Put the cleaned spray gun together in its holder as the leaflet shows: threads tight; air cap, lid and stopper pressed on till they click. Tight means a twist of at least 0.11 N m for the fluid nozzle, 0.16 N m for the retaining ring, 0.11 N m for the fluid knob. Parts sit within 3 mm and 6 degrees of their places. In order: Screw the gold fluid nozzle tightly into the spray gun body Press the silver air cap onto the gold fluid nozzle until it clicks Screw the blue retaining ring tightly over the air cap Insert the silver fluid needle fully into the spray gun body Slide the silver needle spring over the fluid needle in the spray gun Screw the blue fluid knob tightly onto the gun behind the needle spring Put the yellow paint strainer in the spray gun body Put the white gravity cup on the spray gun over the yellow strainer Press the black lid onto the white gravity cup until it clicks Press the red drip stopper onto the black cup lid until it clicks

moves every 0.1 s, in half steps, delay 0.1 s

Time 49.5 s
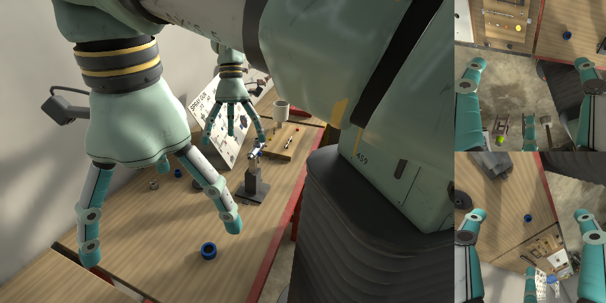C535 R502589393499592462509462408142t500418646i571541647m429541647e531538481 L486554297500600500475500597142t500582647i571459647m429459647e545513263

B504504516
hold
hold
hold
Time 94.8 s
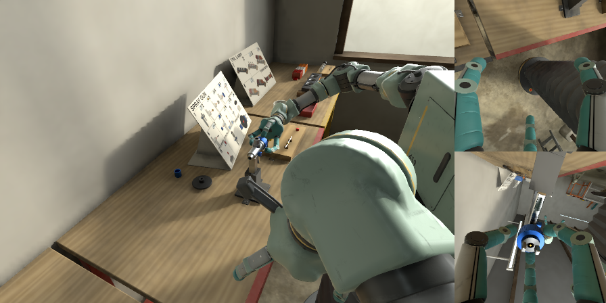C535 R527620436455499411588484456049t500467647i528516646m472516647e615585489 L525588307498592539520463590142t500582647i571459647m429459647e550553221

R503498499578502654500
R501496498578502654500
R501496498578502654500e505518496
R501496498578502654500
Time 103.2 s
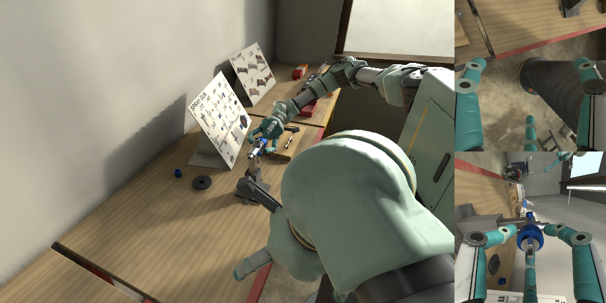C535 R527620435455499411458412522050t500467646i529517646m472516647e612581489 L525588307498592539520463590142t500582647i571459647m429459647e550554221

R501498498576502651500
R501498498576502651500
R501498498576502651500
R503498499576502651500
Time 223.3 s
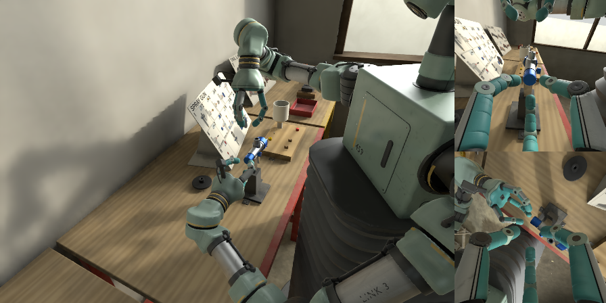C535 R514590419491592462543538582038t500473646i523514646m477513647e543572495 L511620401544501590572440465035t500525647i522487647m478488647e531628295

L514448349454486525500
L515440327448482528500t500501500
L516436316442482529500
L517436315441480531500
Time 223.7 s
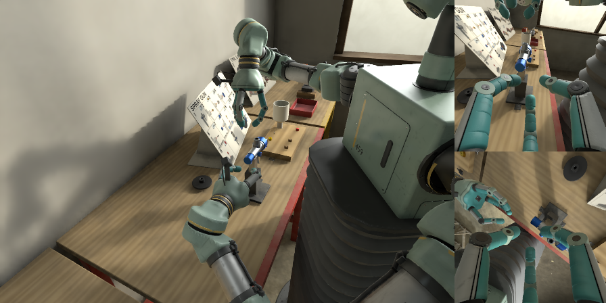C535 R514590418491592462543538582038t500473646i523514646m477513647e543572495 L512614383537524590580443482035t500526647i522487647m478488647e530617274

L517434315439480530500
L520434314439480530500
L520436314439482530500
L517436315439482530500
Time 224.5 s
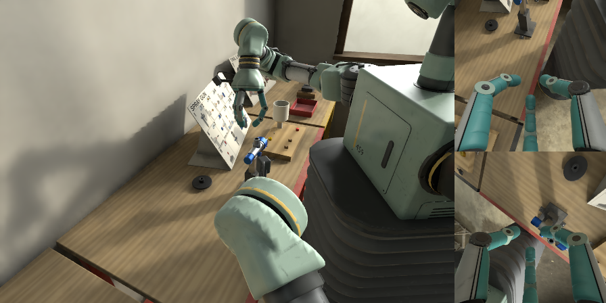C535 R514590418491592462543538582038t500473646i523514646m477513647e543572495 L516598327504579561593474528035t500526647i522487647m478488647e547576235

L514456373457486519500
L509470418473492512500
hold
hold
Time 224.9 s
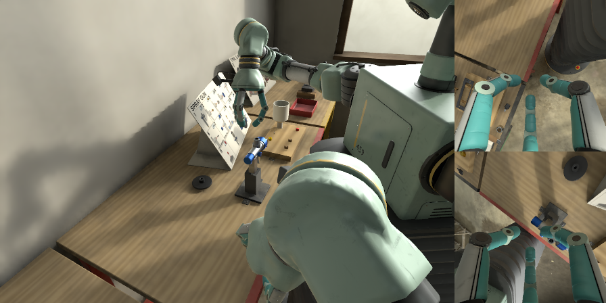C535 R514590418491592462543538582038t500473646i523514646m477513647e543572495 L517591306490591540592493539035t500526647i522487647m478488647e558565228

L501496494
hold
hold
hold
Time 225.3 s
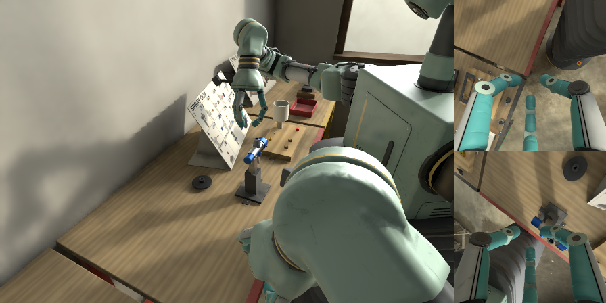C535 R513590418491592462543538582038t500473646i523514646m477513647e543572495 L517590303489592537592495540035t500526647i522487647m478488647e560564227

B500500494
B499500484
B498500471
B497501460
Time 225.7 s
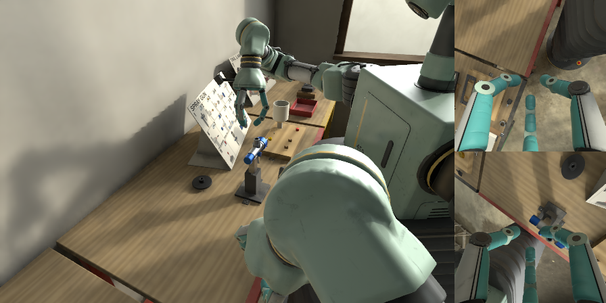C535 R515590420490592463545538581038t500473646i523514646m477513647e545572496 L516590305490592538593495537035t500526647i522487647m478488647e557564228

B496501448
B495501438
B495501430
B495502424
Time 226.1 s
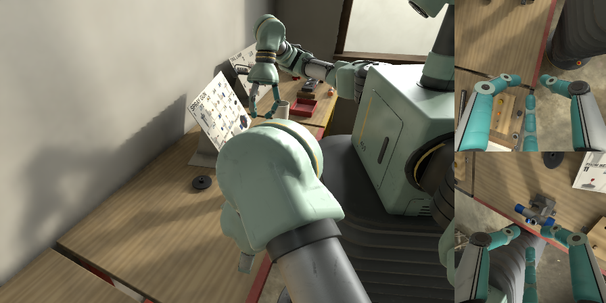C535 R526590433485592464557538573038t500473646i523514646m477513647e565572503 L510590319496592539597495523035t500526647i522487647m478488647e541564235

B494502419
B494501416
B494501415
B494502415
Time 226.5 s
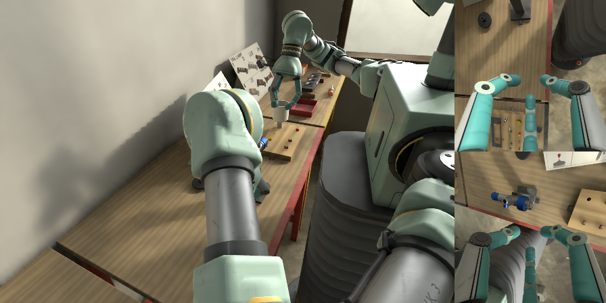C535 R546590449477592469572538559038t500473646i523514646m477513647e598572508 L504590341505592539600495500035t500526647i522487647m478488647e516564252

B494502418
B494501423
B495501430
B495501437
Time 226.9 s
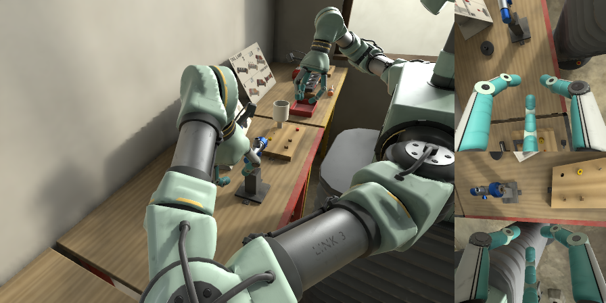C535 R568590459471592474583538541038t500473646i523514646m477513647e633572505 L504590364513592537597495478035t500526647i522487647m478488647e495564275

B496501447
B497501457
B498501469
B499500482
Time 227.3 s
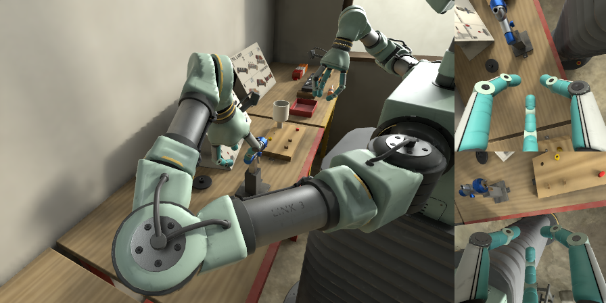C535 R584590463467592479588538529038t500473646i523514646m477513647e656572498 L506590378518592534593495465035t500526647i522487647m478488647e484564293

hold
hold
hold
hold
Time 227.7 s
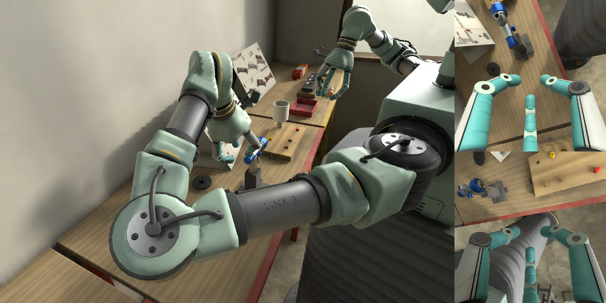C535 R586590464467592480588538527038t500473646i523514646m477513647e661572497 L507590380519592534593495463035t500526647i522487647m478488647e482564297

hold
R482516511498510495500t500504500i496498500m504497500
R459538528500520488500
R424566549498534478500t500504500i496498500m505497500
R399590565500544472500t500501500i499499500m502499499
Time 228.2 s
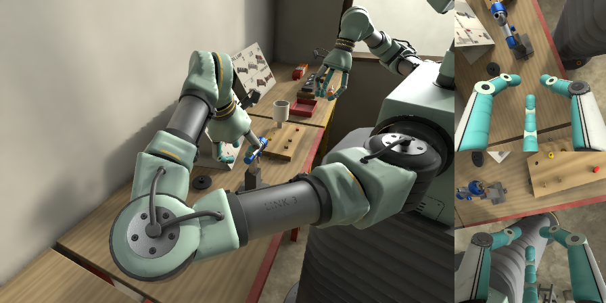C535 R584592465468593480590536524032t500476646i521512646m480512647e659573497 L507590380519592534593495463035t500526647i522487647m478488647e482564296

R382604576502554469500t500505498i494496497m507496497
R374612581503558467500t500502500i498499500m501500500
R375616583507560467500t500503499i495497498m505498498
R376620582509562468500t500507497i490494496m510494495
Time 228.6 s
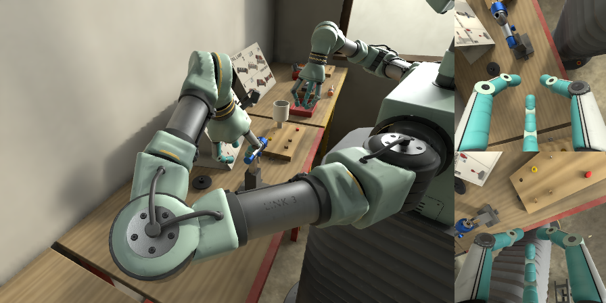C535 R568606475479597486598522501022t500480645i517510645m485509645e643577498 L506590380519592534593495463035t500526647i522487647m478488647e482564296

R381626580512562470500t500501500i499500500m501499500
R390630573514562471500t500503499i497498499m503498499
R417622554514554476500t500496503i507504504m492505504
R446608534511544481500
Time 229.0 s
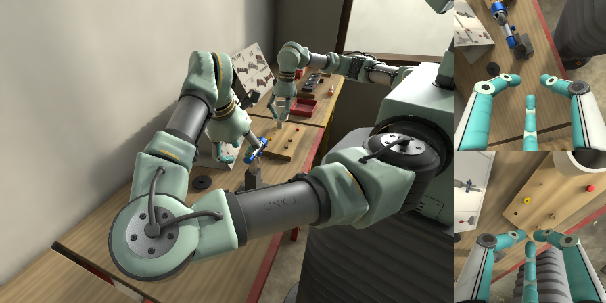C535 R550625487492599494596506472014t500483645i512507644m489506644e623581496 L507590380519592534593495463035t500526647i522487647m478488647e482564296

R475574516509528489500i505503502
hold
R501516503
hold
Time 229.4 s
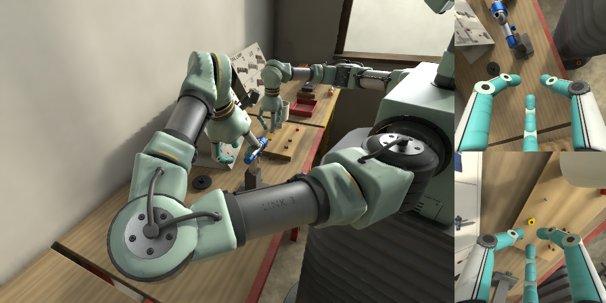C535 R543639492500600499589499454024t500480647i517510647m483510647e614586492 L506590380519592534593495463035t500526647i522487647m478488647e483564296

hold
hold
hold
hold
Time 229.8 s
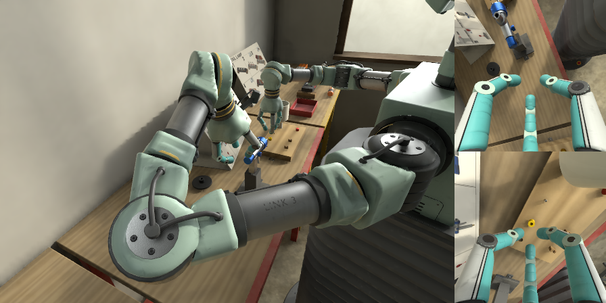C535 R543639492500600500589500454025t500480647i518510646m482510647e613586492 L507590380519592534593495463035t500526647i522487647m478488647e483564296

R504496500
R505496503
hold
hold
hold
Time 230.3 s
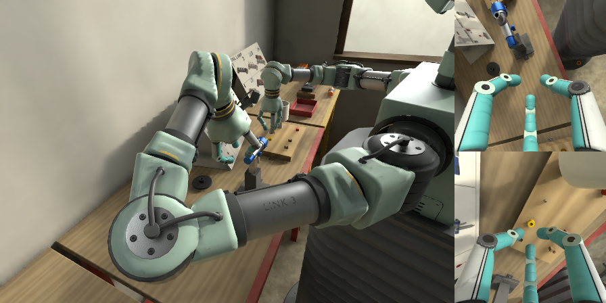C535 R543639492500600500589500454025t500480647i518510646m482510647e614586492 L507590380519592534593495463035t500526647i522487647m478488647e483564296

hold
R503514502
R505532503
R506542506
R504542505
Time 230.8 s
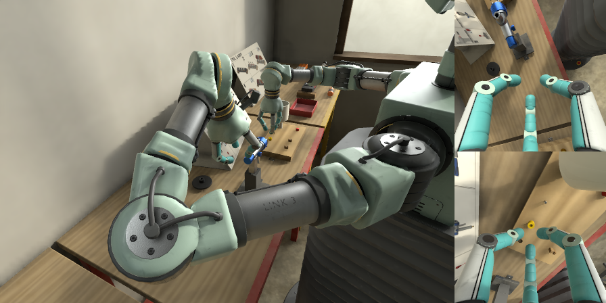C535 R544641493500600500589500454025t500480647i518510646m482510647e614587492 L506590379519592534593495463035t500526647i522487647m478488647e482564296

R505540503
R503540502
R503538499
R503532499
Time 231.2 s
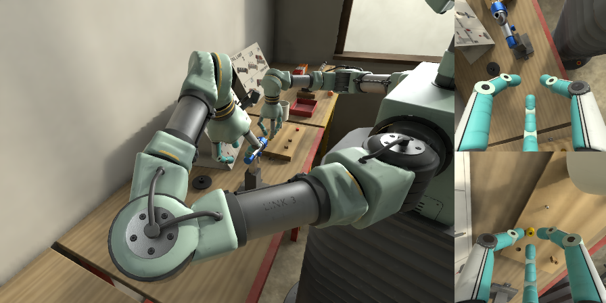C535 R544647493500600500589500454025t500480647i518510646m482510647e614591491 L506590380519592534593495463035t500526647i522487647m478488647e482564296

R503520499
hold
hold
Rt500499500
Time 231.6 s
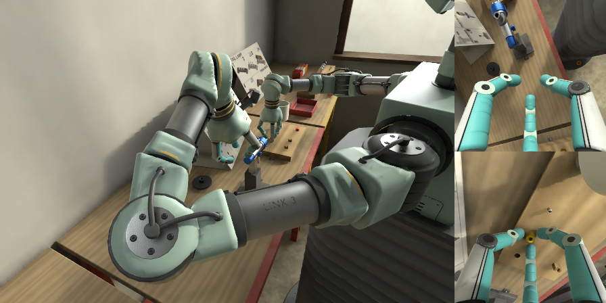C535 R544651493500600500589500454025t500480647i518510646m482511647e614593491 L507590379519592534593495463035t500526647i522487647m478488647e482564296

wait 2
Rt500505500i496498500m504497500
hold
Rt500505500i496498500
Rt500503500i496498500m504498500
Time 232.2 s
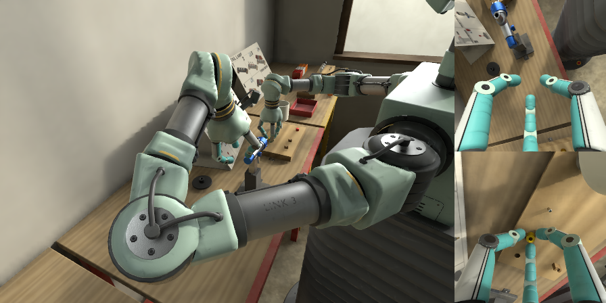C535 R544651493500600500589500454019t500483647i515509646m485509646e614593491 L507590379519592534593495463035t500526647i522487647m478488647e482564296

R504502500t500503498i496497498m504497498
R504500500t500508496i491494495m509494495
R504496500t500511495i487492493m513492493
R504490500i488493494m512494494
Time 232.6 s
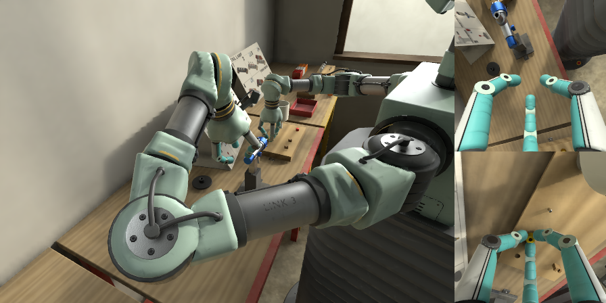C535 R544651493500600500589500454011t500487645i512507645m488506645e614593491 L506590379519592534593495463035t500526647i522487647m478488647e482564296

R503482499t500509496i489494494
R503474499
R503464499t500508496
R503458499
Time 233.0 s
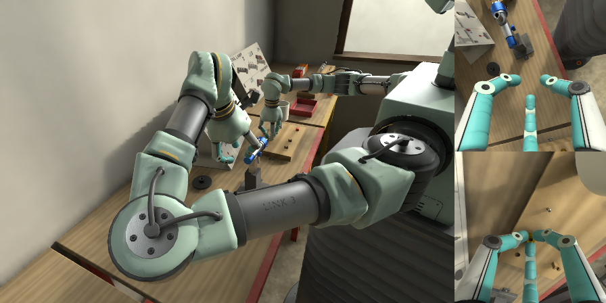C535 R544650493500600500589500454009t500488645i511506645m489506645e614592491 L506590380519592534593495463035t500526647i522487647m478488647e482564296

R503460499
R503470499
hold
hold
